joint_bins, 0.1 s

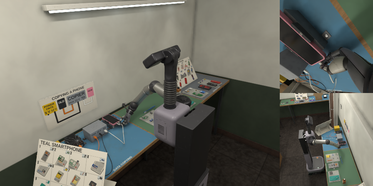R joints 101 18 18 66 36 -52 57, 559 -34 44, 6 100 -5, -7 -4 -100, 1, tips 11 31 104, 18 44 105, 5 45 105, -8 36 47. Torso joints 814. Base. Camera -445 719 917, 63 -64 -44, -73 -68 -5

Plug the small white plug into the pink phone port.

127 127 128 126 128 127 129 0 128 128 128 128 128 128 128 128 128 128 128 128 128 128 128 128
